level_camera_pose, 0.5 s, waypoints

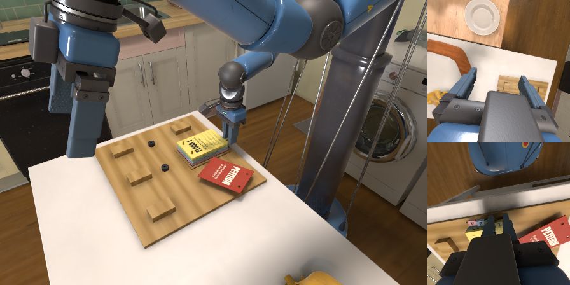R 50 560 737, 0 100 0, 56 0 -83, 20. L -178 194 287, -34 92 -18, -56 -5 83, 94. Base. Camera 612, 0 62 79, 100 1 0
R513640434500600500556500417020 L455549322466592482444495583094 B500500500

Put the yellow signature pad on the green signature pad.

R513640434500600500556500417037 L455548322 B499501500
